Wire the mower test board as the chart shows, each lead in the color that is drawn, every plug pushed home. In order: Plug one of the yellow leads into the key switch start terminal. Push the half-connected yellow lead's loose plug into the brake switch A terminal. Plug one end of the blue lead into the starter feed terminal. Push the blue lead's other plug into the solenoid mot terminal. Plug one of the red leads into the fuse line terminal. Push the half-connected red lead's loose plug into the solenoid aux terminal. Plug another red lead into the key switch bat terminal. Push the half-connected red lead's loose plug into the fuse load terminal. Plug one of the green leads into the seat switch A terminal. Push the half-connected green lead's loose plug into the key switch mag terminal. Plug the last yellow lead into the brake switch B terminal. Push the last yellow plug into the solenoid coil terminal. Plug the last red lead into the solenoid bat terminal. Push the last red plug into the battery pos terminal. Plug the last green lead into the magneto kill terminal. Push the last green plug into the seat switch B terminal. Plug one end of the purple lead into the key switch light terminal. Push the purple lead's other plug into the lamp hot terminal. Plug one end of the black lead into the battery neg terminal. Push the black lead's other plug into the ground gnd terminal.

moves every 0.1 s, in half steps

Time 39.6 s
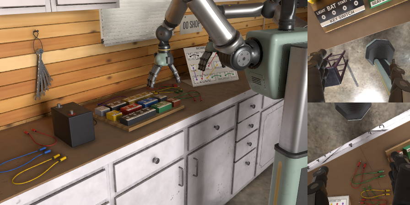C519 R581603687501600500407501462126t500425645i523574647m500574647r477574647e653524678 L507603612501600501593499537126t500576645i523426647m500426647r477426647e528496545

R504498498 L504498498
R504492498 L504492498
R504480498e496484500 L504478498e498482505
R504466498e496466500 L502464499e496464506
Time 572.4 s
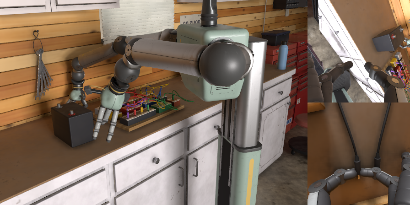C519 R381666673490599492424488437005t500487628i523590639m500510630r477592638e456564657 L447601501455579542493450586024t500521645i523402633m500480647r477397629e532539417

R504498498i500495503r500495504
R506490498i500494503r500495503
R507474497
R509454496498502501500i500495502
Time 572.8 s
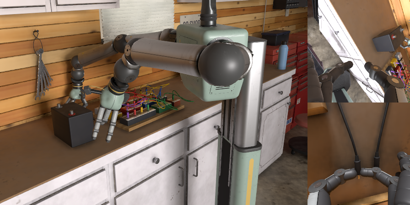C519 R382663673491599492423488437005t500487628i523584642m500510630r477586642e457562659 L447601501455579542493450586024t500521645i523402633m500480647r477397629e532539417

R516432491491502504500i500495502r500497502
R529416486481504506500i500495502r500497501
R537400480470506510500
R545390477460508514500
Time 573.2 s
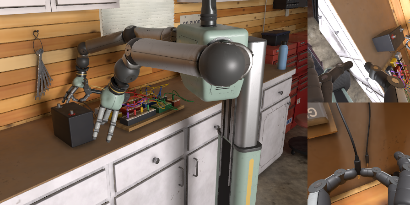C519 R387644669484596476422473443005t500487628i523579644m500510630r477582643e468553674 L447601501455579542493450586024t500521645i523402633m500480647r477397629e532539417

R548386474455508516500r500497501
R548382470450508516500r500495502
R545382468450510514500
R541380468451510511500
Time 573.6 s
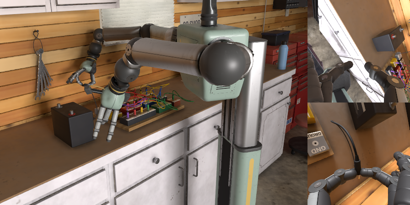C519 R395621664472582450424449460005t500487628i523578645m500510630r477578645e491552690 L447601501455579542493450586024t500521645i523402633m500480647r477397629e532539417

R537378468450510510500
R530380468451510507500
R523378467452512504500
R514376466451512503500
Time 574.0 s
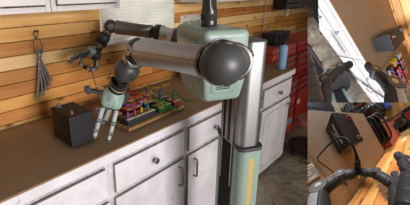C519 R401594656462558428425435488005t500487628i523578645m500510630r477578645e506554696 L447601501455579542493450586024t500521645i523402633m500480647r477397629e532539417

R500382468451512501500
R483388470448514500500
R473406470450512499500
R467428472452510500500e502520499
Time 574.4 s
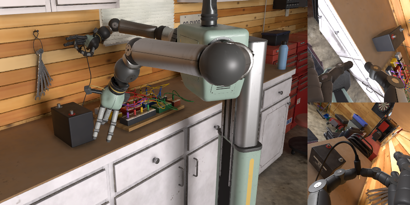C519 R397569649454526415425438522005t500487628i523578645m500510630r477578645e511556697 L447601501455579542493450586024t500521645i523402633m500480647r477397629e532539417

R476450467461504501500
R494468455470498501500
R522488442481490501500
R546494427492484501500
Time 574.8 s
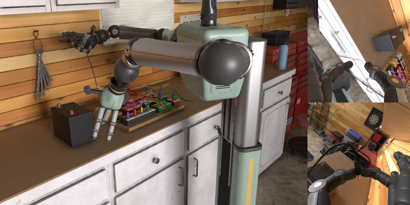C519 R398563638457510410423443530005t500487628i523578645m500510630r477578645e512560697 L447601501455579542493450586024t500521645i523402633m500480647r477397629e532538417

R558496420498480501500
R561496417499478503500
R561498417500478500500
R563500416500476500500
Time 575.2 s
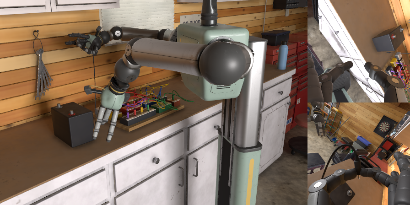C519 R411562620472510404420443518005t500487628i523578645m500510630r477578645e514561697 L447601501455579542493450586024t500521645i523402633m500480647r477397629e532538417

R563500416500476500500
R564498413500476500500
R563498416500478500500
R563498416500478500500
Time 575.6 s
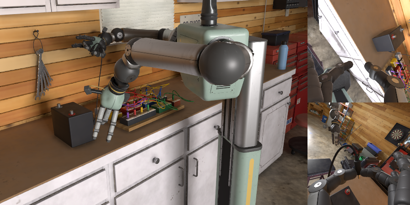C519 R425563601489509401418443504005t500487628i523578645m500510630r477578645e513560697 L447601501455579542493450586024t500521645i523402633m500480647r477397629e532538417

R561498417500478500500
R560498415500476500500
R562496414500476500500
R560492419500478500500
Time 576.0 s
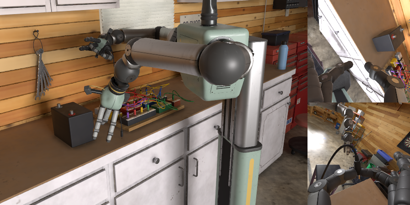C519 R438562583507510401418443489005t500487628i523578645m500510630r477578645e507557696 L447601501455579542493450586024t500521645i523402633m500480647r477397629e532538417

R554480422498478501500
R548464427500480500500
R538452435500482500500
R528446447500484500500e452464477
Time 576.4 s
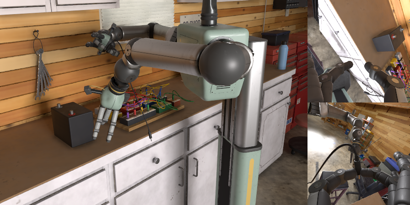C519 R448554567522509403421443477005t500487628i523578645m500510630r477578645e497551692 L447601501455579542493450586024t500521645i523402633m500480647r477397629e532538417

R519450462500488500500e461466479
R512462476498492501500e475474486
R507478486498496501500
hold
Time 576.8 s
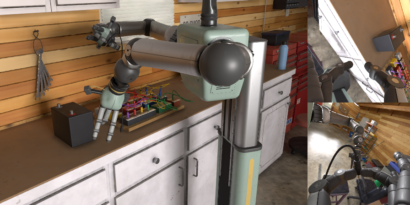C519 R449548563527509404422443473005t500487628i523578645m500510630r477578645e491546689 L447601501455579542493450586024t500521645i523402633m500480647r477397629e532538417

R504496500
hold
hold
hold
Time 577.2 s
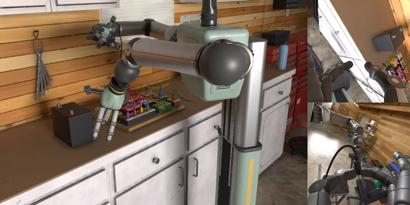C519 R450547563526509404422443473005t500487628i523578645m500510630r477578645e491546689 L447601501455579542493450586024t500521645i523402633m500480647r477397629e532538417

B497501495
B489503485
B479507471
B470510457
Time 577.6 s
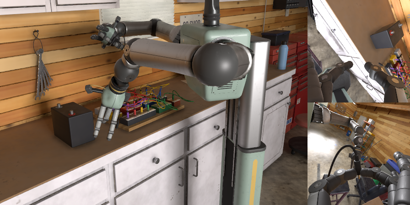C519 R455548569521509403421443478005t500487628i523578645m500510630r477578645e502546692 L449601508458579545498450586024t500521645i523402633m500480647r477397629e531538418

R516494502 B463513446
B457515438
B453517431
B451518428
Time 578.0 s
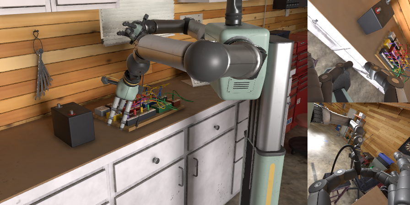C519 R481547588501509400418443494005t500487628i523578645m500510630r477578645e547546699 L463600528467579552516450585024t500521645i523402633m500480647r477397629e524538423

B450518426
B453517430
B456516435
B461514442
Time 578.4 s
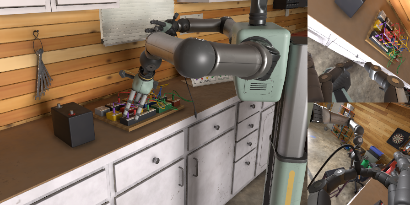C519 R510547601480509402419443511005t500487628i523578645m500510630r477578645e598546696 L480600547478579558533450580024t500521645i523402633m500480647r477397629e518538432

B467511451
B476508465
B485505478
B495501490
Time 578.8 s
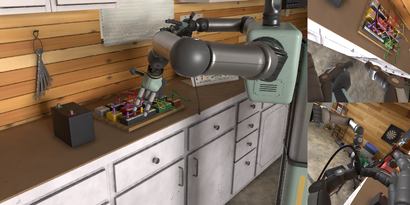C519 R524547604471509405420443519005t500487628i523578645m500510630r477578645e625545689 L489600553484579560540450577024t500521645i523402633m500480647r477397629e515538437

B500495490
B502488478
B503481463
B503474450
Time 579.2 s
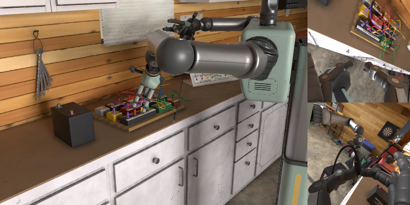C519 R527548613465510407421443524005t500487628i523578645m500510630r477578645e636545693 L489601565488578561545449574024t500521645i523402633m500480647r477397629e509538448

B503469440
B503465432
B503464429
B503464429
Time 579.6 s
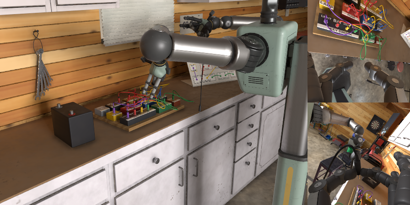C519 R552548649445509417429443541005t500487628i523578645m500510630r477578645e670546700 L504601610502579562561450562024t500521645i523402633m500480647r477397629e497538485

B503466434
B503469440
B503475449
B502482462
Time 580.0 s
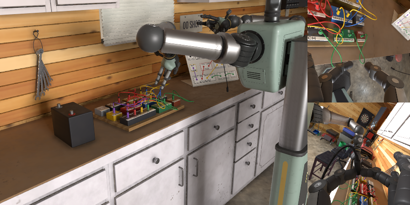C519 R575548671432509428437443553005t500487628i523578645m500510630r477578645e701546701 L521601641512579560570450551023t500521645i523402633m500480647r477397629e492538521

B501489477
B502496492
B509499500
B521499501
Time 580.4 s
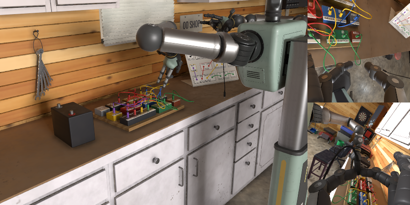C519 R576547673430509429438442554005t500487628i523578645m500510630r477578645e707545701 L521600645514578561571450549024t500521645i523402633m500480647r477397629e491539529

Rm500486491 B533499500
B542498500
B547497500
B548496500
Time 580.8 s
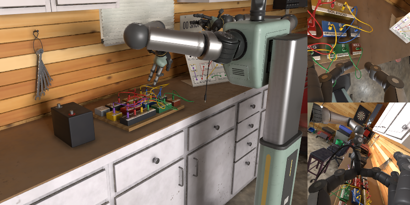C519 R565548687430509429438443554005t500487628i523578645m500510630r477578645e696545714 L510601659514579560571450549024t500521645i523402633m500480647r477397629e480538543

B545497499
B538498500
B528498500
B516499500
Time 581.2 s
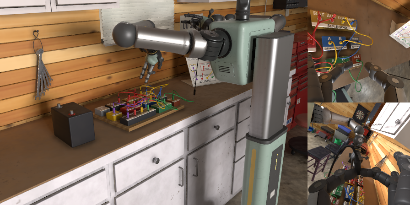C519 R553548701430509429438443554005t500487628i523578645m500510630r477578645e686546727 L499601672514579560571450549024t500521645i523402633m500480647r477397629e469538555

hold
hold
hold
hold
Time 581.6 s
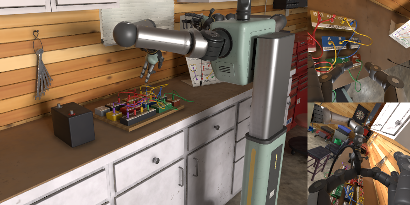C519 R555547700430509429438443554005t500487628i523578645m500510630r477578645e685546727 L500600671514578560572450549024t500521645i523402633m500480647r477397629e468538556

hold
hold
hold
hold
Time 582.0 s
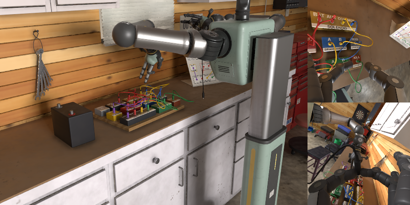C519 R553548701430509429438443554005t500487628i523578645m500510630r477578645e684546728 L499601673514579560571450549024t500521645i523402633m500480647r477397629e468538557

hold
hold
hold
hold
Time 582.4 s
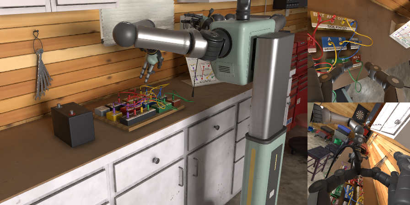C519 R554547701430509429438443554005t500487628i523578645m500510630r477578645e684546728 L499601672514579560571450549024t500521645i523402633m500480647r477397629e468538557

R505504511
R512508525
R523516545501502497500
R531522565503502497500
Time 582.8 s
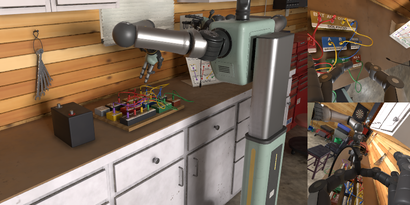C519 R556550707429510430438443554005t500487628i523578645m500510630r477578645e686547727 L499601672514579560571450549024t500521645i523402633m500480647r477397629e468538557

R537528584503502497500
R541532596503502497500
R543534599505502496500
R541534600504502494500
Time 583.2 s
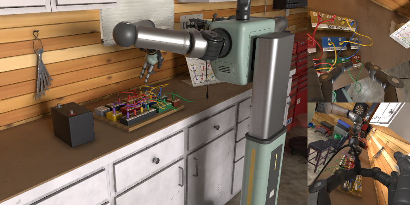C519 R565557728428513431438443554005t500487628i523578645m500510630r477578645e687549726 L499601672514579560571450549024t500521645i523402633m500480647r477397629e468538557

R539534596504502494500
R537536591505502496500
R528542573505504496500
R516548554504504494500
